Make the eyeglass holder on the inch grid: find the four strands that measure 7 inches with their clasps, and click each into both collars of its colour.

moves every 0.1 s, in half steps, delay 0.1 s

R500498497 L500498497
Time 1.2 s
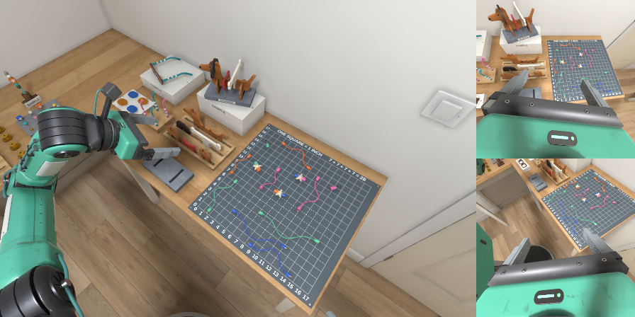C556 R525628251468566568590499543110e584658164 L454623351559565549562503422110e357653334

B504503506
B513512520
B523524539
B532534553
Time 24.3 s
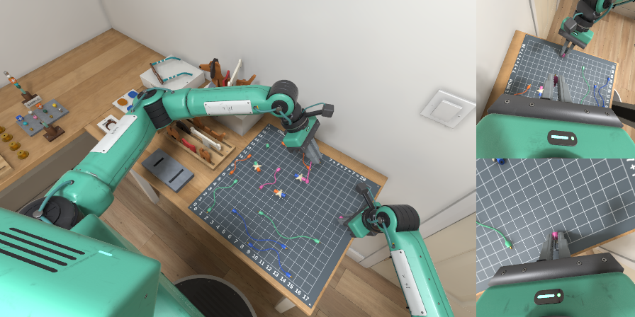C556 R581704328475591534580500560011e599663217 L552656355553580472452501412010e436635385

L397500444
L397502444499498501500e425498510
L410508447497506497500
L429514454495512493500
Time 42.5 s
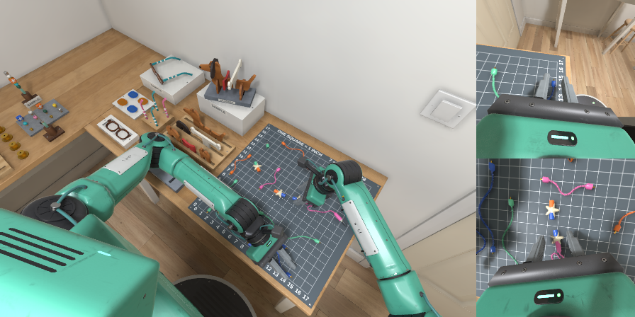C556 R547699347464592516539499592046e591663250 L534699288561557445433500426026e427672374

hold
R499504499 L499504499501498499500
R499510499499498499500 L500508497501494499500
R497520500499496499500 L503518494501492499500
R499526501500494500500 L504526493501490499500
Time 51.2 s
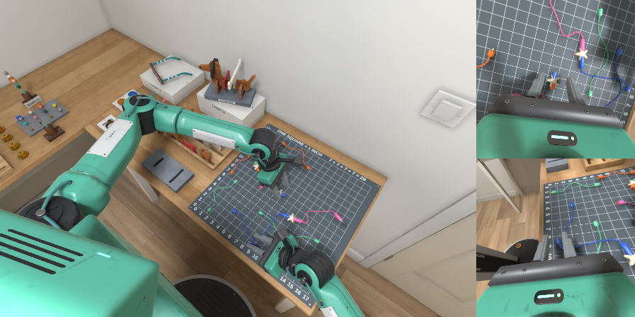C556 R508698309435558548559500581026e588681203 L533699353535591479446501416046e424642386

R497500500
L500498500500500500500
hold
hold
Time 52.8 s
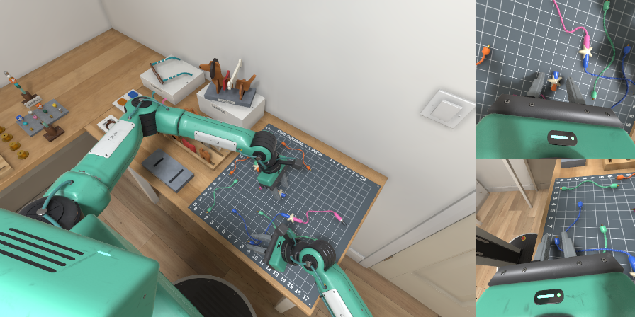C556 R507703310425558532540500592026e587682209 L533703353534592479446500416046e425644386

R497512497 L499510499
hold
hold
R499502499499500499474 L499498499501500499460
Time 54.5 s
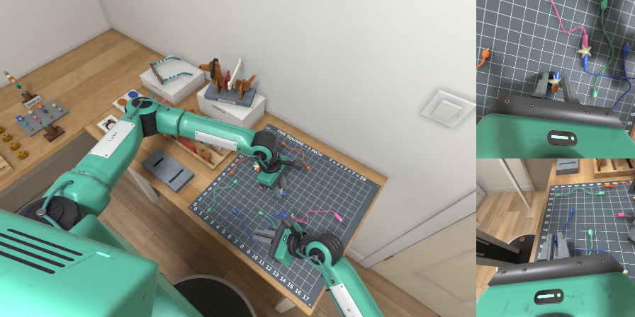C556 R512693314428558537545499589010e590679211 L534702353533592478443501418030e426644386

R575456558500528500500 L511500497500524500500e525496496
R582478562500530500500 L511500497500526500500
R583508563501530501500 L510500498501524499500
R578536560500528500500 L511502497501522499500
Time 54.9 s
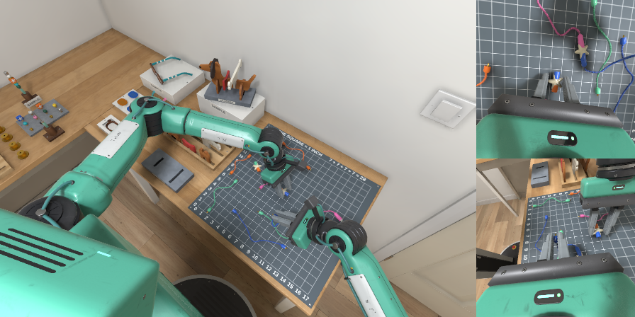C556 R530684327437558552564500577010e593674214 L537702352528592472428501431030e431643385

R567560554500528500500 L510506495500518500500
R557572547501528499500 L507508495500514500500
R537566539501522499500 L504506493
R520550532500516500500
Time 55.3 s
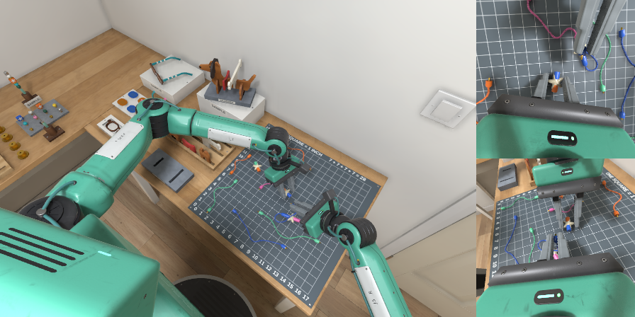C556 R543694337447558562576500565010e591677214 L539703352525592469421501439030e434644384

R504530522 L499500499
R498514511
R494504503
hold
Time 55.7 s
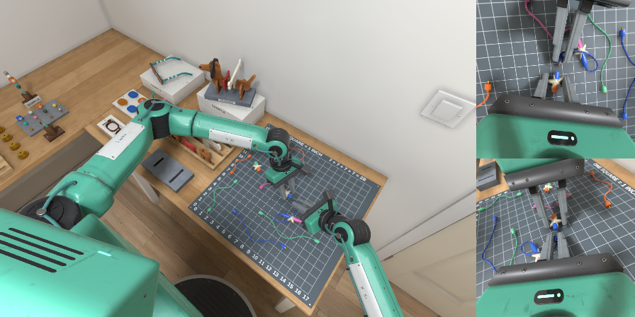C556 R545702343451558565580500560010e589680216 L539704351525592469420501440030e434645384

hold
hold
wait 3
R499498501496500496500
R497500503491500492500
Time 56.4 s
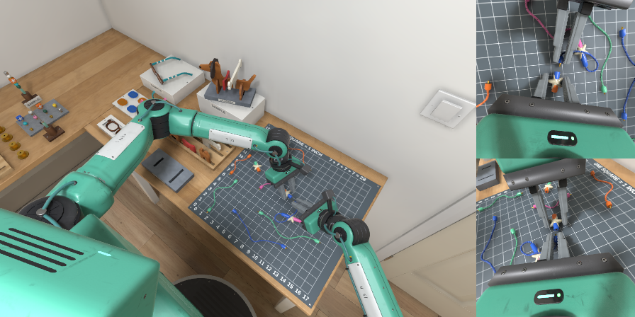C556 R545702343451558565580500560010e589680216 L539704351525592469420501440030e434645384

R496500504490500491500
R496500504491498492500 L499498499
R496500504490498493500
R496500504488500492500
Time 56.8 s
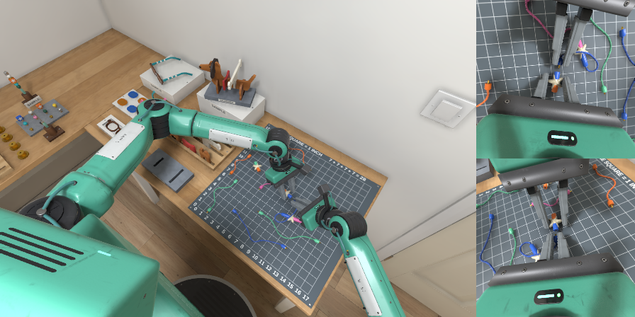C556 R545703344454565561580500561010e590679220 L539704351525592469420501440030e434645384

R496500504490500491500
R496500504491498492500
R496500504
R496500504
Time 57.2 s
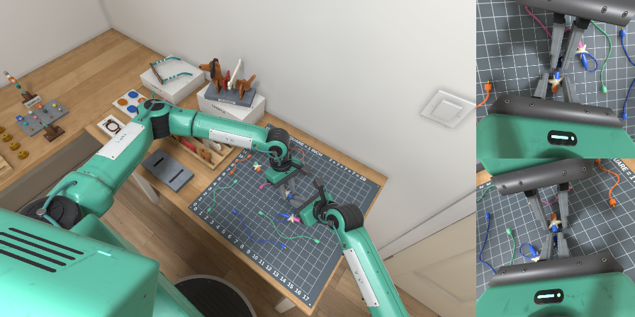C556 R544703345458572555579500561010e590677225 L539704351525592469420501440030e434645384

R493498505
R493498505
R490496507 L503498494499500499500
R489498509501500501500 L505498488497500497500
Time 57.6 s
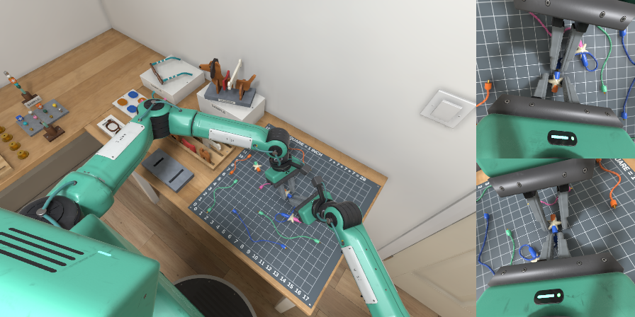C556 R544703346458572555579500561010e590677227 L539704352525592469420501440030e434644384

R486496512504500504500 L509498484
R484496515 L512496478494502495500
L512496478
hold
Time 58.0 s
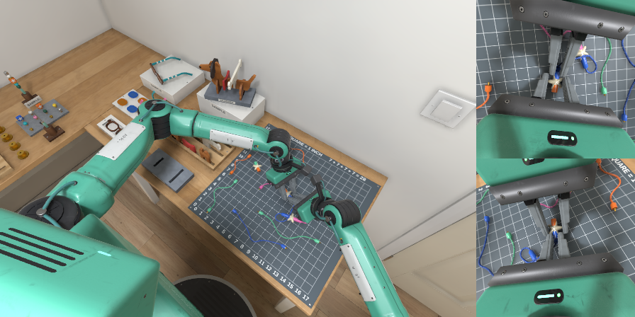C556 R543703347457572555579500561011e590677228 L540704351525591468420501440030e435645384

R489500506
hold
hold
R493500502503500500500 L501498493499500499500
R499498499501500499500 L499498499500500500500
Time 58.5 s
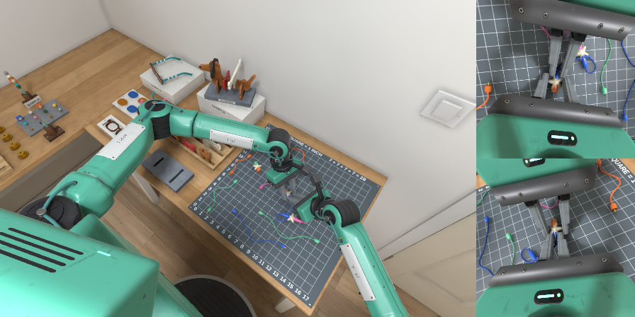C556 R543703347458572556579500561010e590677228 L540704351525591468420501440030e435645384

R507498487499500499500
R516498477
R521502471500500500500
R520506472
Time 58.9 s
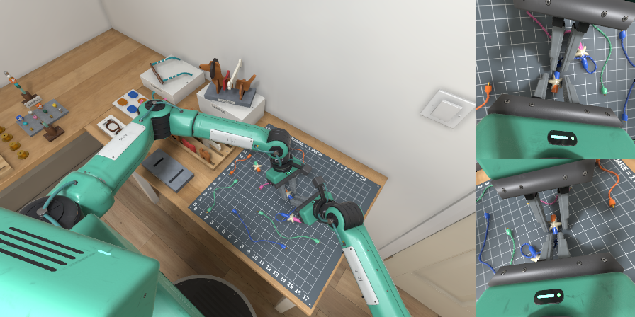C556 R545703344458572555579500561010e591676226 L540704351525591468420501440030e435645384

R512510481
R504512490499500499510
hold
R499508499
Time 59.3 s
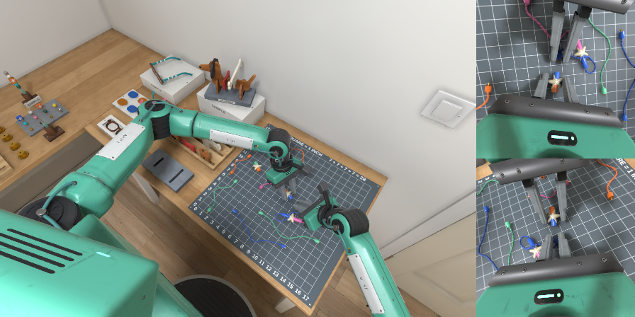C556 R547704341458572555579499561020e591676221 L540704351525591468420501440030e435645384

R497500500500500500500
hold
hold
hold
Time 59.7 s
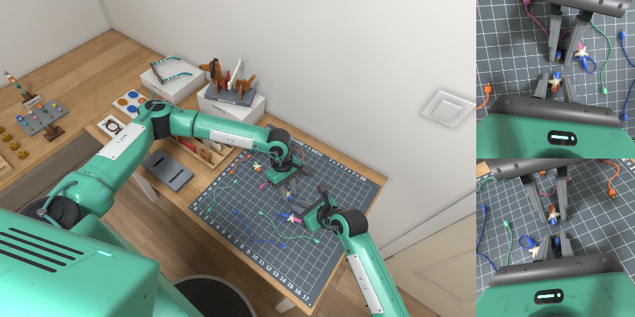C556 R547705341458572555579500561020e591676221 L540704351525591468420501440030e435645384

R500496500500500500503
R500490497
R503478494
R505468491503500503500
R505466491510500507500
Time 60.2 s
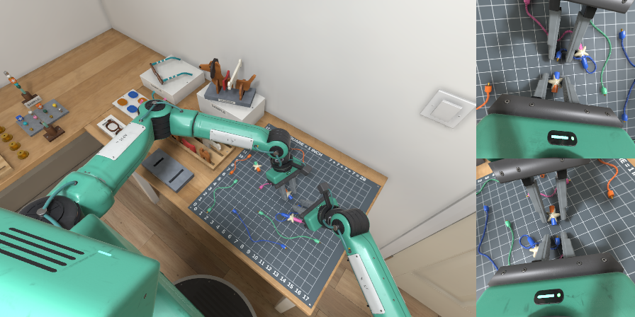C556 R548703341458572555579500561023e592675221 L540704351525591468420501440030e435645384

R504470493516500512500
R503480494519500515500
R501488496518500513500
R499494499512500508500
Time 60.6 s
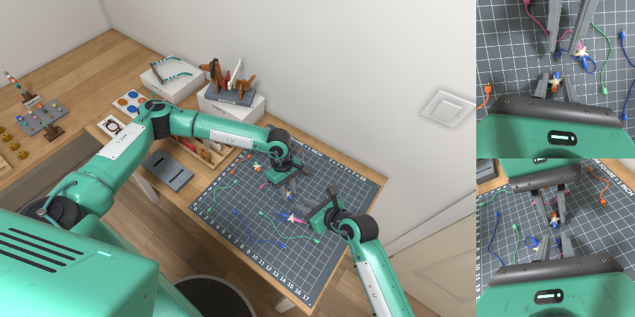C556 R549697340453563562579500561023e592676215 L540704351525591468420501440030e435645384

hold
R497496500501500501500
hold
hold
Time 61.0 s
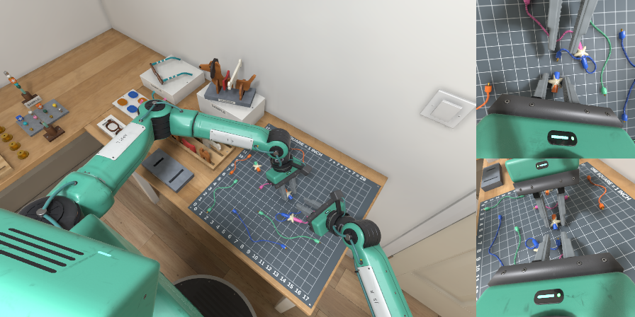C556 R549697340450558565579500561023e591677213 L540704351525591468420501440030e435645384

R499504499500502500500
R497510500500506500500
R494520503501510499500
R495530506501514499500
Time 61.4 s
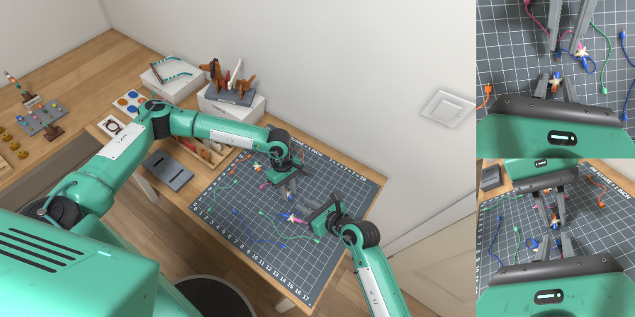C556 R549698340452558566580500559023e591678213 L540704351525591468420501440030e435645384

R496534502500512500500
R497528500
R499516499
R497506500
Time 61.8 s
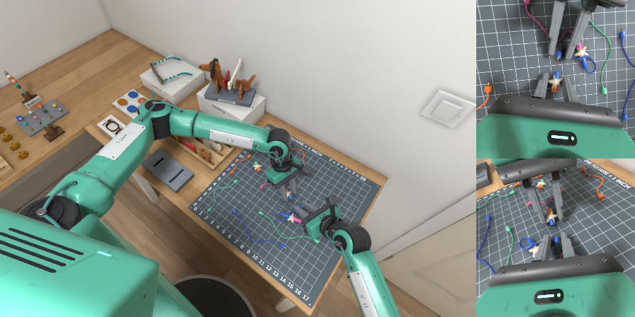C556 R548704340457558569585500553023e589681211 L540704351525591468420501440030e435645384

hold
R497498500500500500477
hold
hold
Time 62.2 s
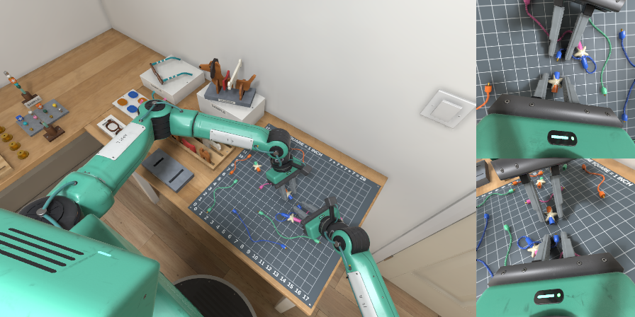C556 R548705340457558569585500553018e588681211 L540704351525591468420501440030e435645384

R499498499
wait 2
R499496499 L497496500
R497492500 L497494500
R493482502500498500500 L492490503
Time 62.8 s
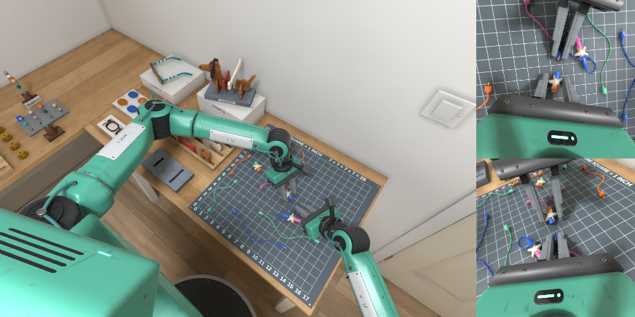C556 R548705340457558569585500553010e588681211 L540704351525591468420501440030e435645384

R486474506500496500500 L486488509
R475480515501492499500 L477492517
R464492524501488499500 L474500520501502501500
R470502524501490501500 L481506512
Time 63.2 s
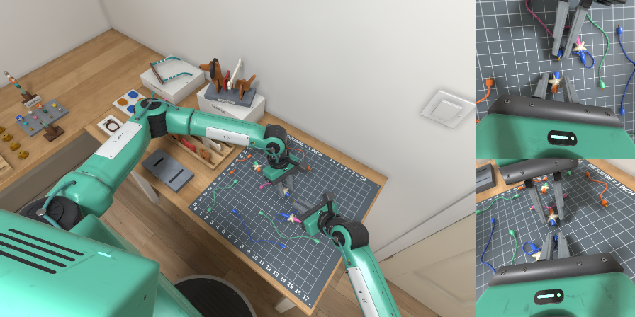C556 R545701343454557568582499557010e589680214 L537702353525591468420501440030e432644385

R481504518 L490506505
R490504507500498500500
hold
hold
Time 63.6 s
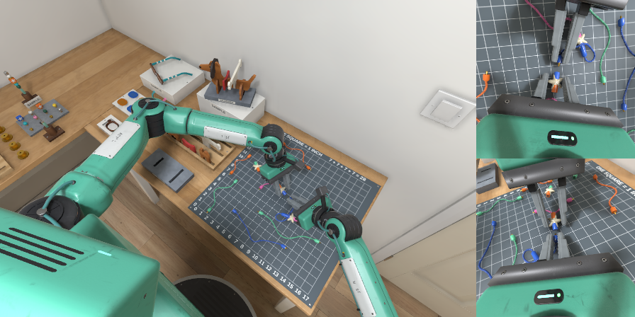C556 R541702346451557566580499560010e587682220 L535704355524592468420501441030e430644385

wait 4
R497500503
R495498506
R493498507
R493498507
R493498507
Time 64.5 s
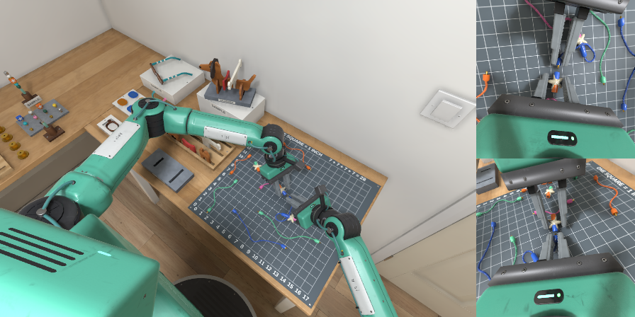C556 R541702347451557566580499560010e587682221 L535704355524592468420501441030e430644385

R495498506
R493498505
R493498505 L500498497
R492498506 L504498493499500499500
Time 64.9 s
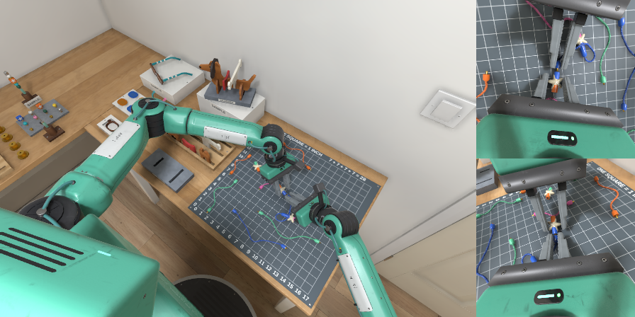C556 R540702349451557566580499560010e586683222 L535704355524592469420501441030e430644385

R489498509501500501500 L507498487497500497500
R485496513503500503500 L509498481494500497500
R482496516504500504500 L512496478
L510496477494502495500
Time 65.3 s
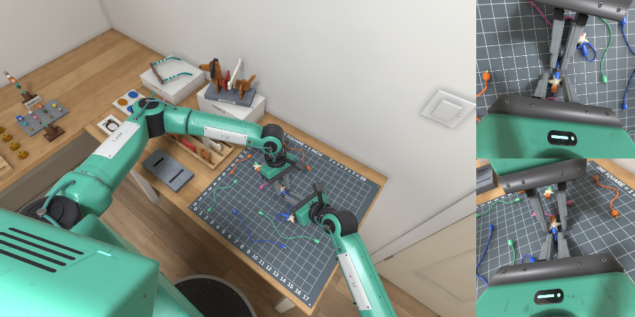C556 R540703349452558566580500559011e586683223 L535704355524592469420500440030e430644385

hold
hold
hold
hold
R494498503501500501500 L504500493497500500500
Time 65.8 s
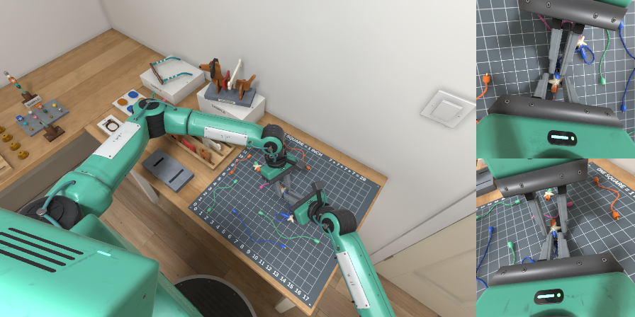C556 R539703350451557566581500559010e586683224 L536703354525591468420501440030e430645385

R499500499500500500500 L500500497499500501500
R504500493
R509500487 L499500499
R512502481 L499502499
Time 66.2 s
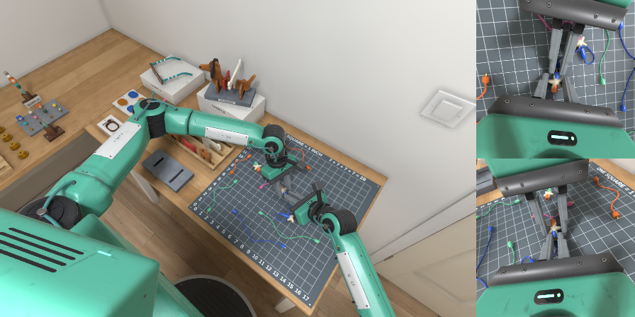C556 R540703350451557566581500559010e586683223 L536704354524591467420500440030e431645385

R512506481 L499508499
R507508487 L497510500
R501508496500500500511 L497510500500500500510
R499506499 L499508501
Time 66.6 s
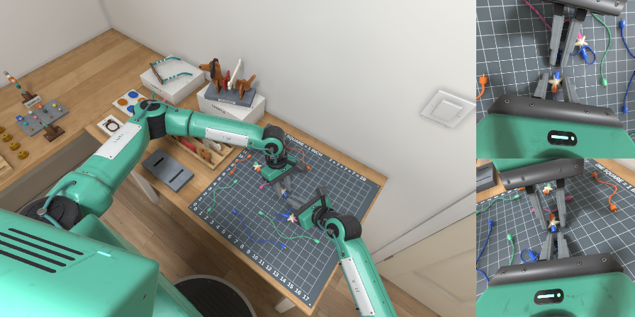C556 R542704346451557566581500559010e587683220 L536705354524591467420500440030e431646385

hold
hold
hold
hold
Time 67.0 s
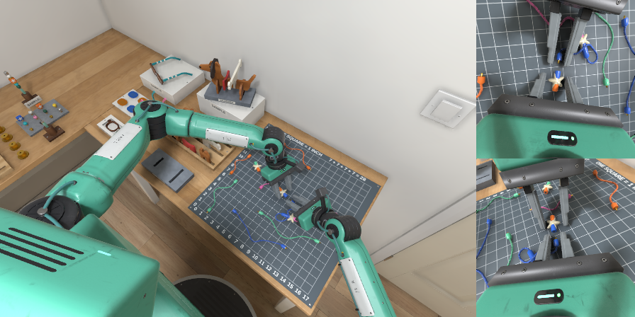C556 R542705346451557566581500559021e586683219 L536706354524591467420500440040e431646384

R499494499 L499494499500500500503
R500490497500500500503 L497492500
R503478494 L496482502
R507468490 L494472503
R509462484 L497468500503498500500
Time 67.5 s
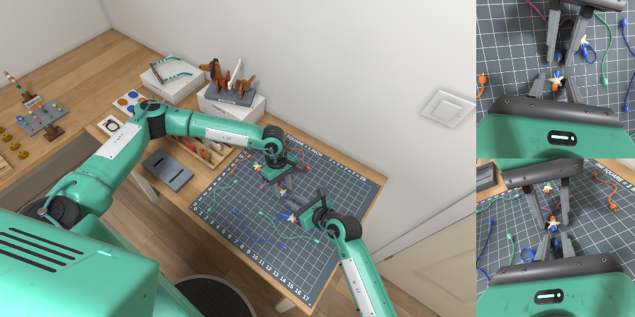C556 R542703346451557566581500559024e587682219 L535705354524591467420499440043e431645385

R512466481499500499500 L498476496
R508476486 L500486494503498500500
R505488491 L501494496
hold
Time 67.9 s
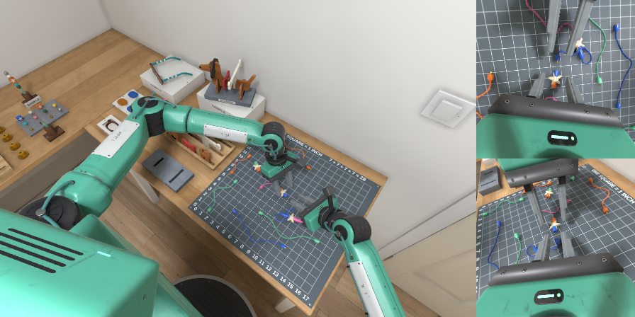C556 R545697343452558566581500559024e590679217 L535700354524592469421501439043e431643385

hold
hold
R496502502
R494508503501498499500 L499500499
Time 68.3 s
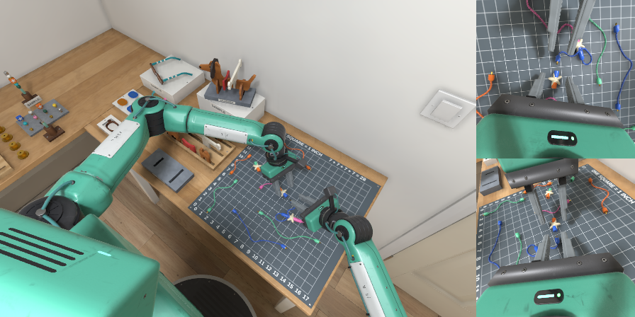C556 R545697343452558566581500559024e590679216 L536700354524592469421501439043e431643385

R492520506 L498508496
R490528507501496499500 L500518494500502497500
R492532506 L500526494
R496528502 L500526497
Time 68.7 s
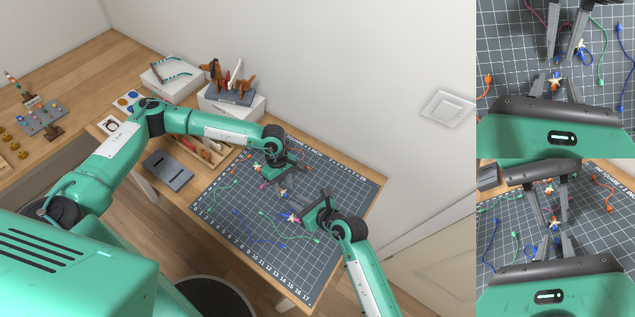C556 R544701344451558565579499561024e589680218 L536703353525592469420501440043e431644385

R497518497 L500516497
R499508499 L499508499
hold
hold
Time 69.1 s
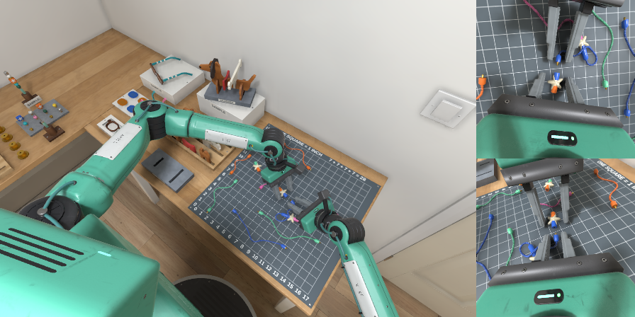C556 R543705344451558565579499561024e587682217 L536706353525592469420501440043e431646384

R499498499500500500477 L499498499500500500460
L499498499500500500460
L499498499500500500470
hold
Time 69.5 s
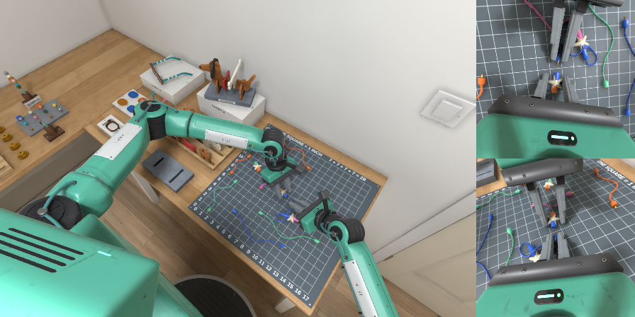C556 R543705344451558565579499561010e587682218 L536706353525592469420501440030e431646384

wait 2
R499494499 L499496499
R499490499 L499492499
R499482499 L497484500
R496478499 L496480502
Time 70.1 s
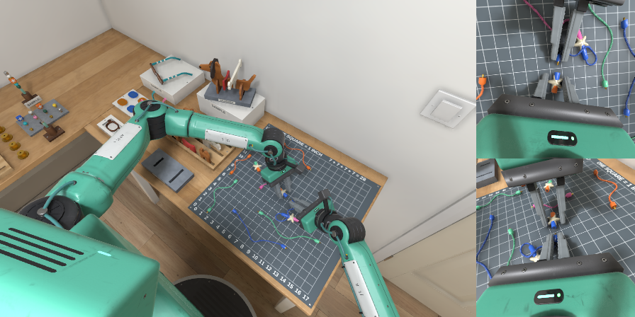C556 R543704344451558565579499561010e588682218 L536705353525592469420501440030e431646384

R493484502500502500500 L497484503
R490494505500504500500 L497492503500498500500
R489500506 L499498501
R492502506 L499502501
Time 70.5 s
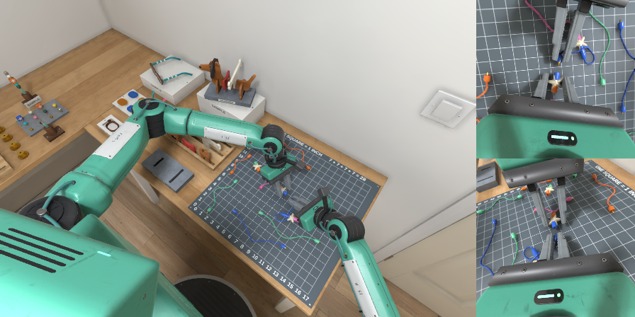C556 R542702345452558566580499560010e588681218 L536703354525592469421501439030e430645385

L499502499
hold
hold
hold
hold
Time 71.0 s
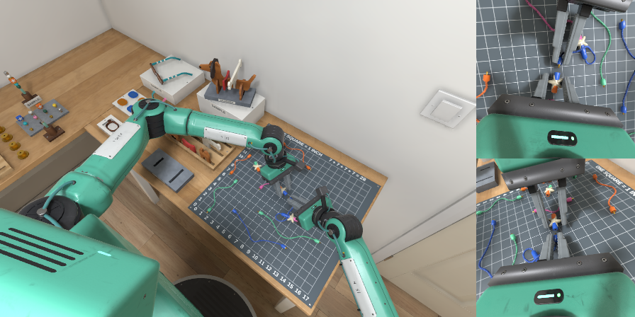C556 R542702346452558566580499560010e587682219 L536704354525592469421501439030e430645385

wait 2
R497500500
R494500503
R492500506500502500500
R493498507
R495498506
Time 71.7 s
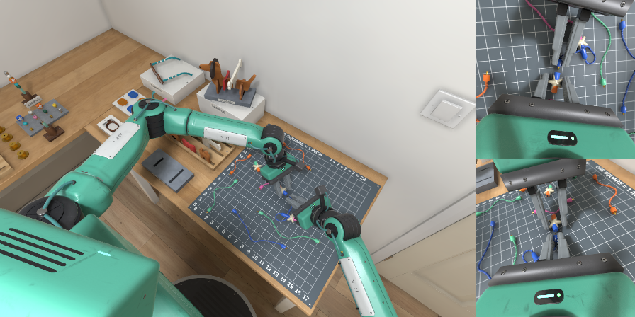C556 R541702347452558566581499559010e587682220 L536704354525592469421501439030e430645385

R496498504
R494498503
R493498505
R492498506 L503498494499500499500
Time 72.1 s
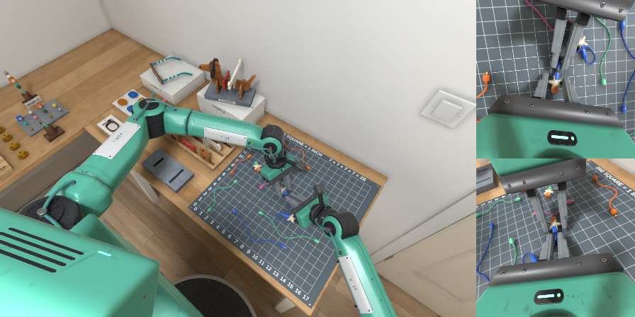C556 R540702348452558566581499559010e587682221 L535704354525592469421501439030e430645385

R490498507501500501500 L507498490497500497500
R488498510503500503500 L508498486
R486498512 L509496484497500497500
hold
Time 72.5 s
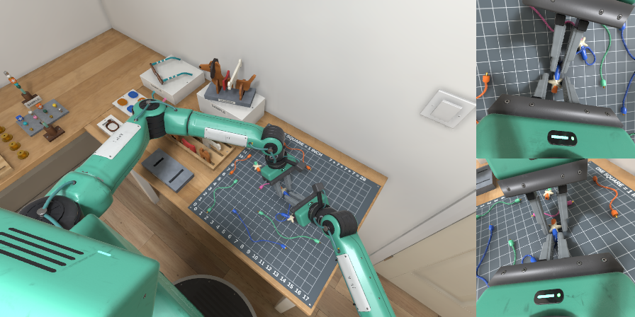C556 R540703349453558567581499558010e586683222 L536704354525592469421501439030e431645385

L509496484496500496500
R486498509
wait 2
R489500503 L502498489497500497500
R492502500501498501500 L500502494499500499500
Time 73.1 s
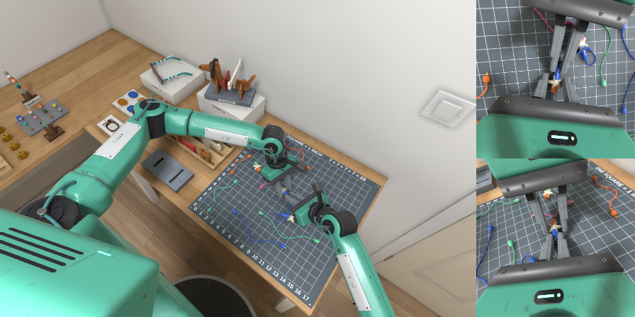C556 R540702349453558566581499558010e586683223 L536704354525592469421501439030e431645385

R496506499500500500500 L500506497
R497508497 L499508499501500499500
R497508497 L497506500
R498504496 L497502500500500500500
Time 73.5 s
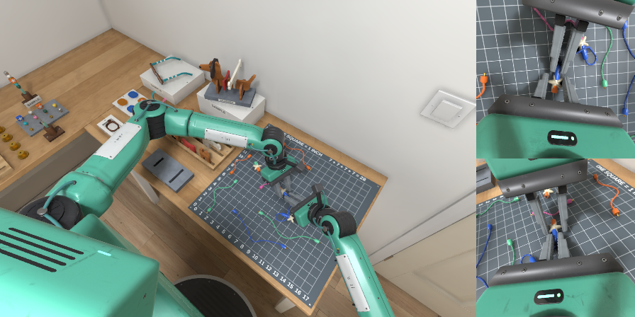C556 R540704349453558567581499558010e586683222 L536705354525592469421501439030e431646385

L499500501
hold
hold
hold
R498496496499498499513 L497496503501500499513
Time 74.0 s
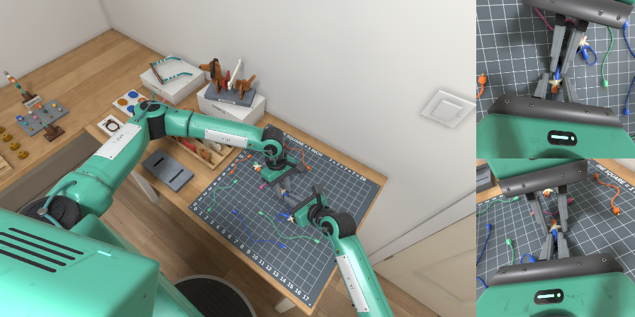C556 R540704349453558567581499558010e586684222 L536706354525591468421501439030e431646384

R500492494 L497490503
R503480494 L497478506
R503470494497500497500 L500466511499500499500e499482504
R500470500491500492500 L514460523490500493500e500488503
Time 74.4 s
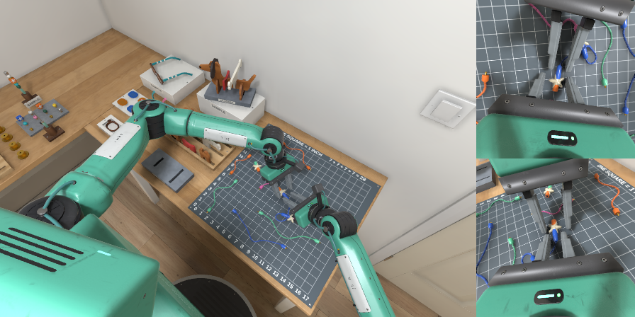C556 R540703348452558566581499559023e586683222 L536704354526591469421502439043e430645385

R495476506482500487500 L530460538481498488500
R486490512475500483500 L547468549475498483500
R484496518471500479523 L560478555471500479483
R482502519468498476500 L565492557468500476500
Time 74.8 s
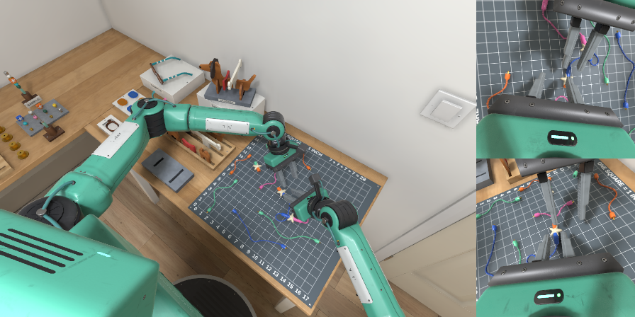C556 R539699349459571557581499559023e589676234 L543696363534583456421500439043e433647384

R484502518468498476500 L565500559469498474500
R485502516469500477500 L560510555471498476500
R486500515472500480500 L556516549474498478500
R488500510481500485500 L540516534481498485500
